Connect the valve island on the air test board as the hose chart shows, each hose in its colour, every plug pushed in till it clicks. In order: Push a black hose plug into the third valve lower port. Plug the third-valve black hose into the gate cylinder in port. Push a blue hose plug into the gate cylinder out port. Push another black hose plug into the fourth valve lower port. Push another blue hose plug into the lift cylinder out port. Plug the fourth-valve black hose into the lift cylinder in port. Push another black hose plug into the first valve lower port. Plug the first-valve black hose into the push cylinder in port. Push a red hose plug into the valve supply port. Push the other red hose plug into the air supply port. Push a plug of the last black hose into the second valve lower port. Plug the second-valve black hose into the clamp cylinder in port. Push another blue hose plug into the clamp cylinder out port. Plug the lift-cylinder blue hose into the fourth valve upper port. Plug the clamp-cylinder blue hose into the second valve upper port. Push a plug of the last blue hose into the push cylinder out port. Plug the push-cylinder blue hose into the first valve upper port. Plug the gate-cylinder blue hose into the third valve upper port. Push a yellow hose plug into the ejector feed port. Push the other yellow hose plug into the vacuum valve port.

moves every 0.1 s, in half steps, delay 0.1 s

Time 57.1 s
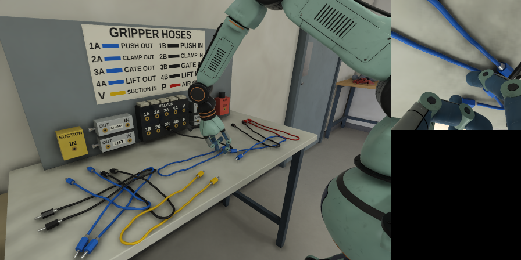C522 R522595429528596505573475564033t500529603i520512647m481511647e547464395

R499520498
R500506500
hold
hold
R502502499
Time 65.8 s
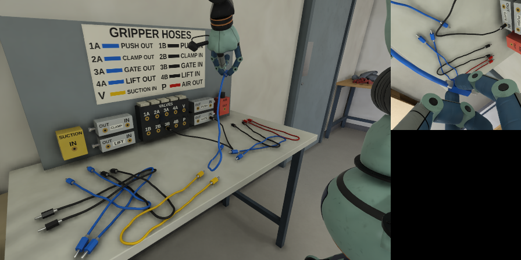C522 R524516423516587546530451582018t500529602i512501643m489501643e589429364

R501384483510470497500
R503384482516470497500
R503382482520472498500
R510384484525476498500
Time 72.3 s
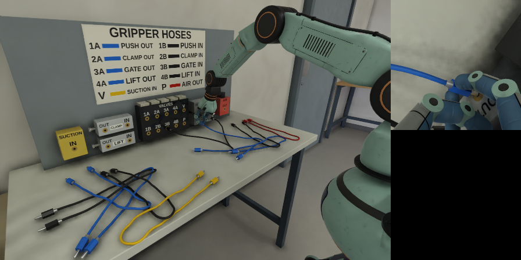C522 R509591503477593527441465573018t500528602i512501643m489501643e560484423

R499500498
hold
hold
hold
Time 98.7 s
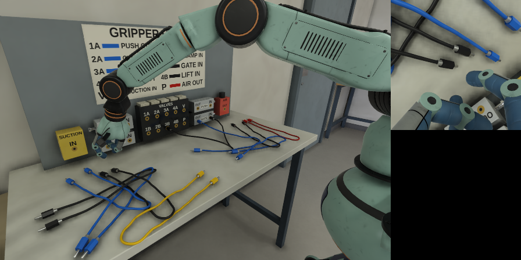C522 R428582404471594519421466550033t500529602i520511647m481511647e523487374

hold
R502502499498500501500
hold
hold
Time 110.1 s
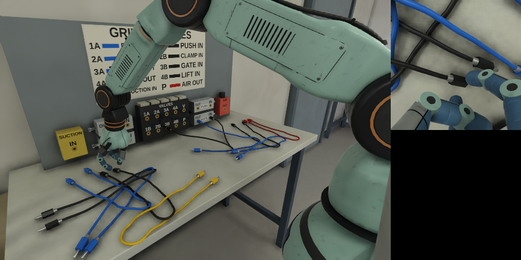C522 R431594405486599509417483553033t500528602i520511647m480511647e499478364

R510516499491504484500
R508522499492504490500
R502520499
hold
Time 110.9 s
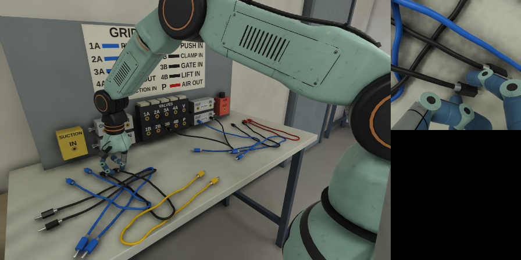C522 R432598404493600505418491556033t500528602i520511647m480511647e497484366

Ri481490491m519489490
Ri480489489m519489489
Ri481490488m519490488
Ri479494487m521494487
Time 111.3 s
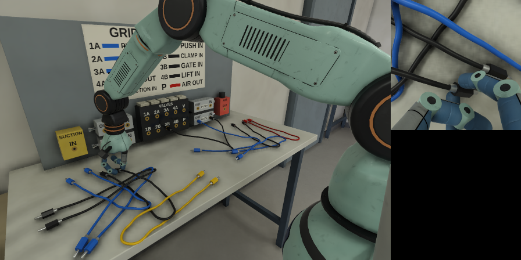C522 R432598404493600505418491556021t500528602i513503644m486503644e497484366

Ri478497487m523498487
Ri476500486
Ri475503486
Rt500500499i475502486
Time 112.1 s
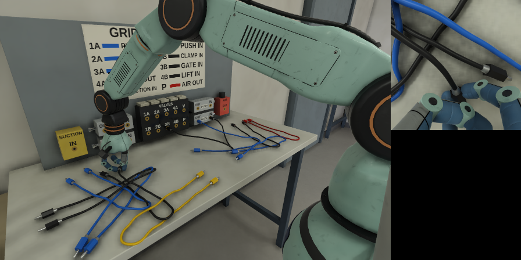C522 R433598404493600505418491556023t500528601i504514641m485497643e497484366

hold
hold
hold
Rt500500501
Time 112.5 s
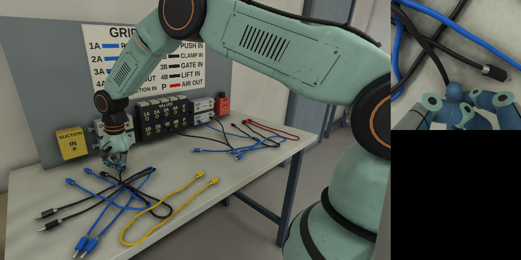C522 R432598404493600505418491556017t500528601i494513636m506495631e497484366

Rt500500499
Rt500500499m503505500
Ri519495510m494505508
Ri525499511m483512513
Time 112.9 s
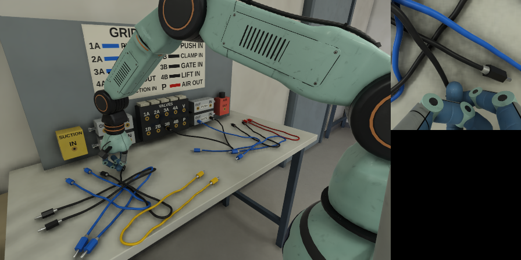C522 R432598404493600505418491556017t500528601i494512636m506495630e497484366

Rt500500501i523500509m482511513
Rt500500502i512502503m483511510
Rm486509506
hold
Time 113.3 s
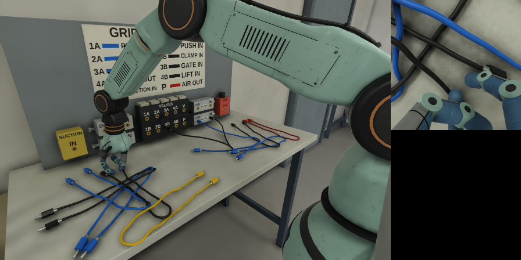C522 R433598404493600505418491556026t500528602i518511646m489506644e497484366

Ri501500500m493504502
hold
hold
hold
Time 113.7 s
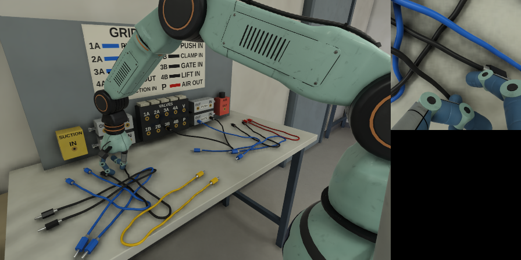C522 R433598404493600505418491556032t500528603i519511647m482510646e497484366

hold
hold
hold
hold
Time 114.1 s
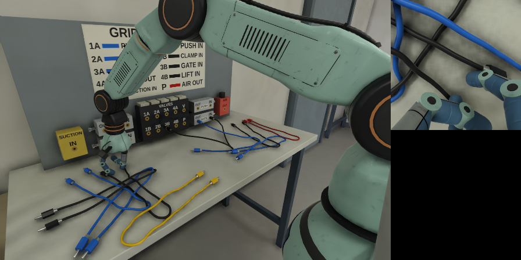C522 R433598404493600505418491556032t500528603i519511647m481510646e497484366

R503482501
R504462505
R508458510
R511466513
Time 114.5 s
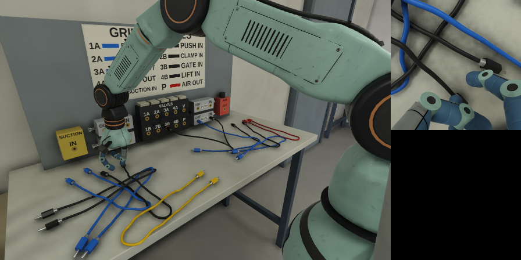C522 R433593405492600505418491556033t500528603i519511647m480511647e498481365

R508482510
R501494504
hold
hold
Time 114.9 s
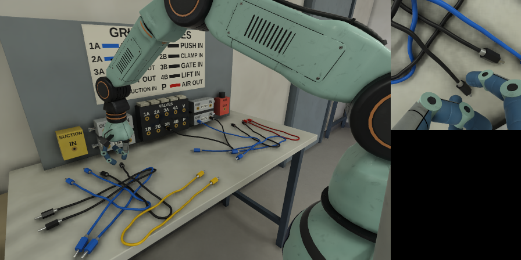C522 R434589407492600505418491556033t500528603i519511647m480511647e500478365

R497508511503526503500
R492516521506552506500
R490524520509562508500
R492528515509558508500
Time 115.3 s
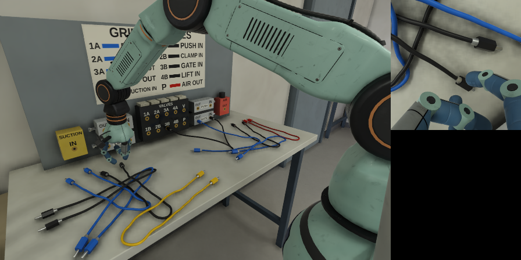C522 R433591410491599510435487575033t500528603i519511647m480511647e499479366

R495532510506534504500
R498532507
R499522503
hold
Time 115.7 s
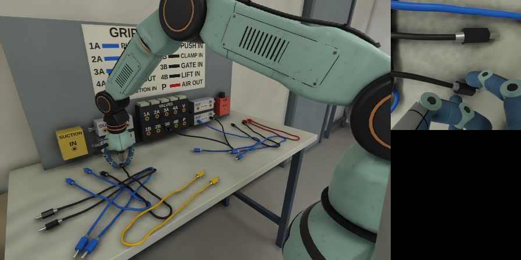C522 R432598412492599515452483586033t500528603i519511647m480511647e497484366

hold
hold
Ri494496500m506497500
hold
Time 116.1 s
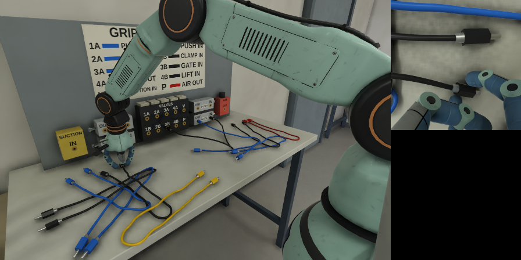C522 R432598412492599515452483586033t500528603i519511647m480511647e497485366

hold
hold
Ri496499499m504498499
Ri495499499m506497499
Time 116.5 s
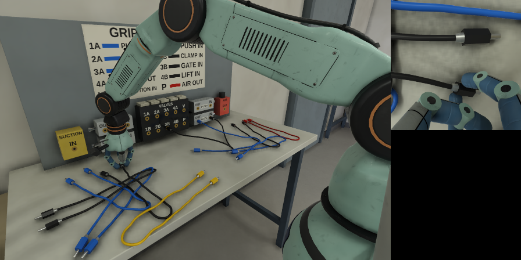C522 R432598412492599515452483586026t500528603i515508647m485508647e497485366

Ri493498498m508497498
Ri492498498m509497497
Ri491499497m509498496
Ri491499496m509499495
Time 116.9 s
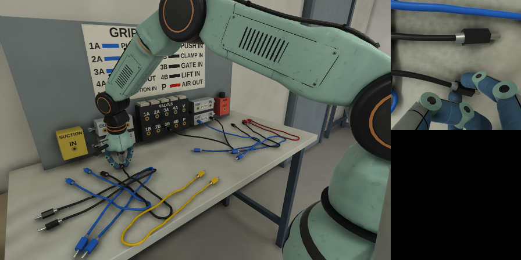C522 R432598412492599515452483586024t500528603i514507648m486507648e497485366

hold
hold
hold
Ri493497499m507497500
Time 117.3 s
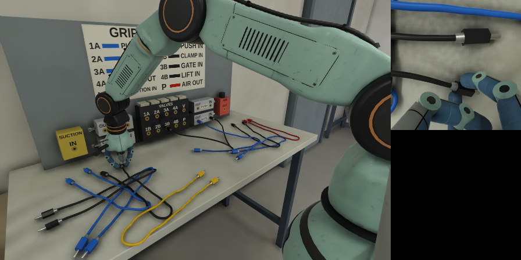C522 R432598412492599515452483586024t500528603i514507647m486507646e497485366

Ri488495499m510496500
Ri489497500m511497500
Ri485497497m514498498
Ri480497492m519498493
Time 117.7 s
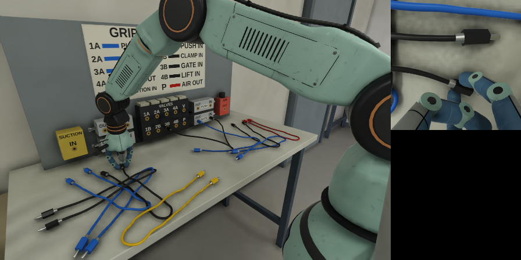C522 R432598412491599515452483586022t500528603i513505650m486505650e497485366

Ri479498490m522497490
hold
hold
hold
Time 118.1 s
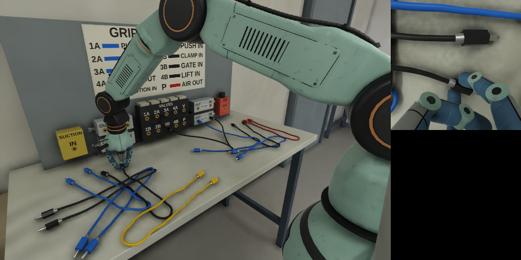C522 R432598412491598515452483586021t500528603i513505650m487505650e497484366

hold
hold
hold
hold
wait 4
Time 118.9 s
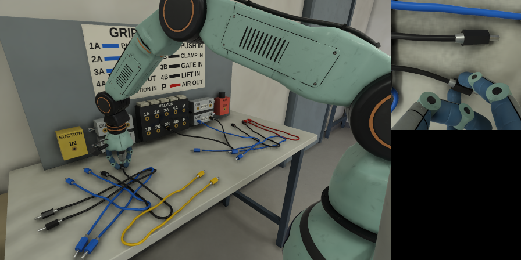C522 R432598412491598515452483586021t500528603i513505650m487505650e497484366

hold
hold
hold
hold
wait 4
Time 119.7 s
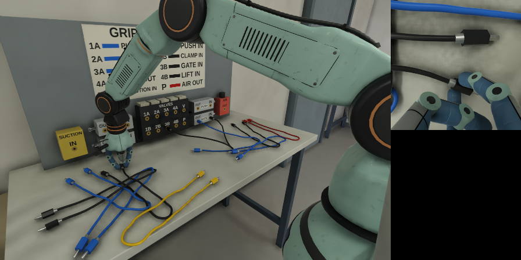C522 R432598412491598515452483586021t500528603i513505650m487505650e497484366

hold
hold
hold
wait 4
Ri487500494m514499494
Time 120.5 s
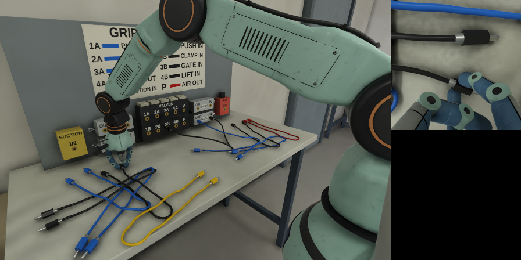C522 R432598412491598515452483586021t500528603i513505650m487505650e497484366

Ri489497494m510498494
hold
hold
hold
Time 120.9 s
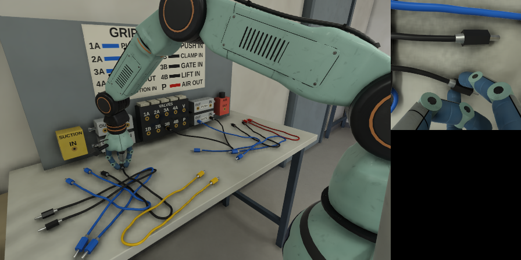C522 R432598412491599515452483586022t500528603i513505649m487505649e497484366

Ri490498495m510498495
hold
hold
hold
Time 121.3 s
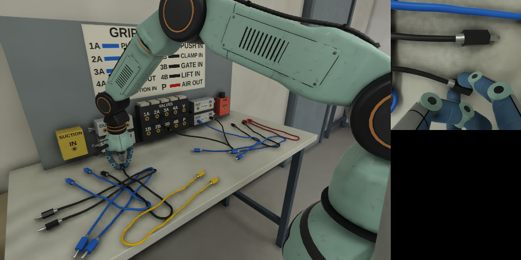C522 R432598412492599515452483586021t500528603i513504648m487504648e497485366

hold
hold
hold
hold
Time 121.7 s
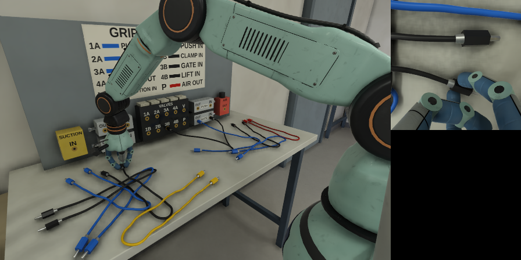C522 R432598412492599515452483586021t500528603i513504648m487504648e497485366

hold
hold
hold
hold
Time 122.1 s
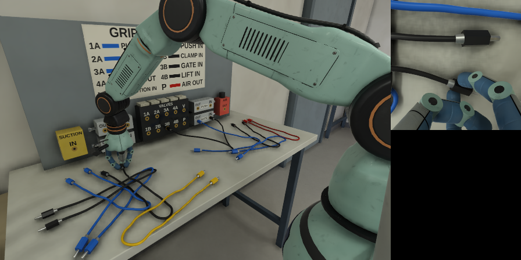C522 R432598412492599515452483586021t500528603i513504648m487504648e497485366

hold
hold
hold
hold
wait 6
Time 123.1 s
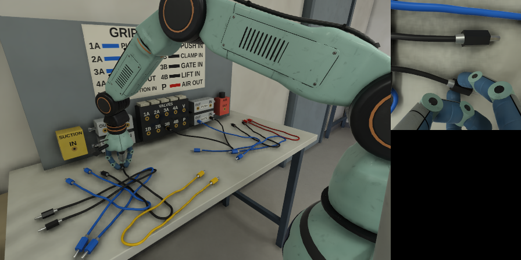C522 R432598412492599515452483586021t500528603i513504648m487504648e497485366

hold
hold
hold
hold
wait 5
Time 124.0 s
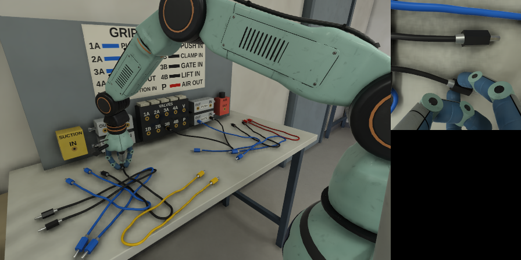C522 R432598412492599515452483586021t500528603i513504648m487504648e497485366

hold
hold
hold
hold
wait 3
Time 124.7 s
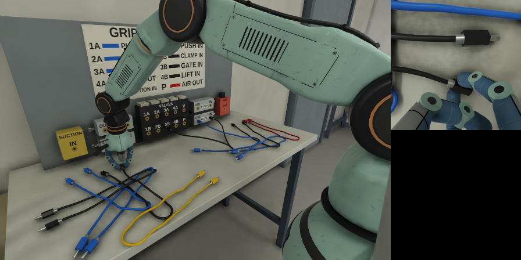C522 R432598412492599515452483586021t500528603i513504648m487504648e497485366

hold
hold
hold
hold
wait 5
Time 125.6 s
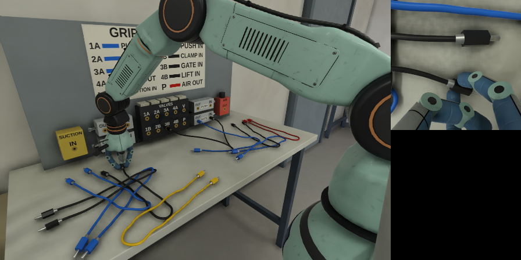C522 R432598412492599515452483586021t500528603i513504648m487504648e497485366

hold
Rt500500499i486496492m514496492
Ri485495491m516494491
Rm516495491
Rt500500501i485498493m515497493
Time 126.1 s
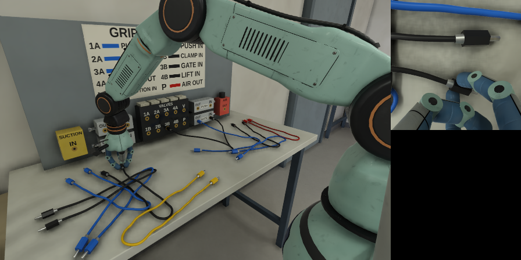C522 R432598412492599515452483586020t500528602i513502647m487502647e497485366

Rm515498493
hold
Ri486499494
hold
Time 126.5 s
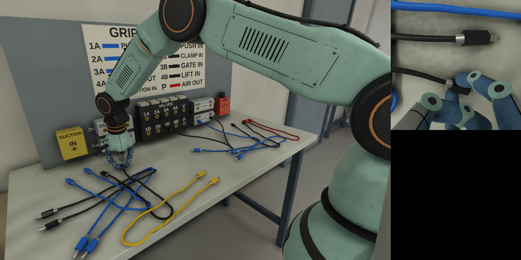C522 R432598412492599515452483586020t500528603i513501647m487501647e497485366

hold
hold
hold
hold
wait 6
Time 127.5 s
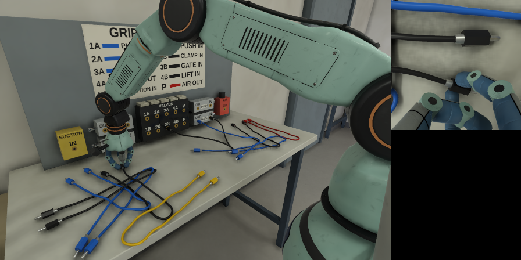C522 R432598412492599515452483586020t500528603i513501647m487501647e497485366

hold
hold
hold
hold
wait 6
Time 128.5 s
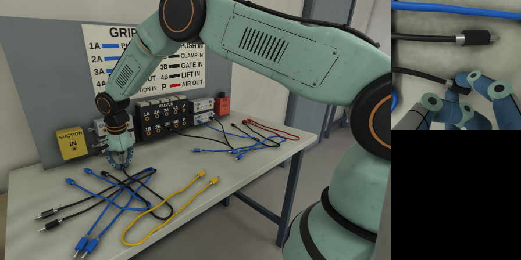C522 R432598412492599515452483586020t500528603i513501647m487501647e497485366

hold
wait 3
R500498500
R502478499
R506454498503500501500
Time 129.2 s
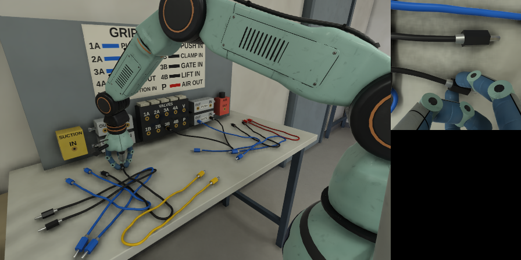C522 R432598412492599515452483586020t500528603i513501647m487501647e497484366

R518432496513500506500
R534424493523500513500
R554422499528506516500
R572424508528514514500
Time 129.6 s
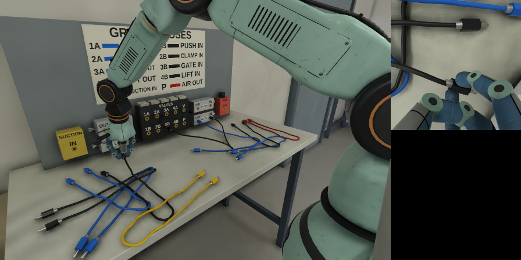C522 R436585411486596524453472584020t500528603i513501647m487501647e503470362

R582430519522522510500
R589436528519526506500
R593446535518528505500
R596454542516530505500
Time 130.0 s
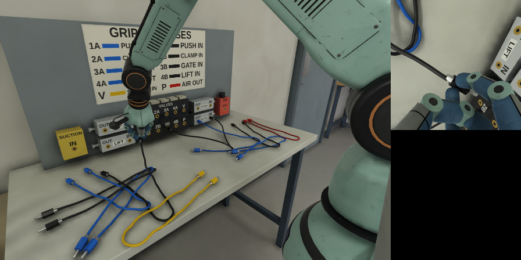C522 R454569415483589543468454583017t500528603i511502647m490501645e517452356

R596464551511530503500
R598476556506530500500
R598488561501530497500
R597500565497528499500
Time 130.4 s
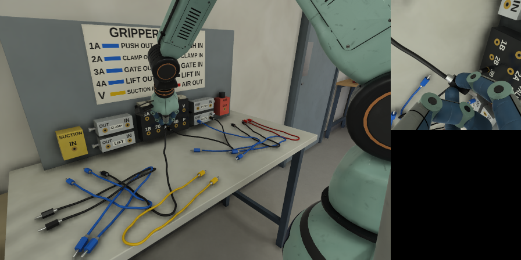C522 R475561425491584553488446584017t500528603i511502647m490500645e528445355

R591510571497528499500
R584518576497524497500
R563528572493504498500
R542534564487482500500
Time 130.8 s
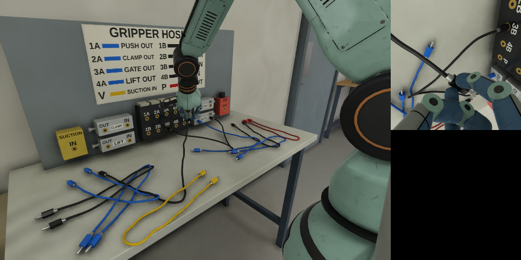C522 R496563440502586551504449586017t500528603i511502647m490500645e533446362

R524534555487474500500
R509530546489472499500
R497528541491472499500
R490526541493472498500
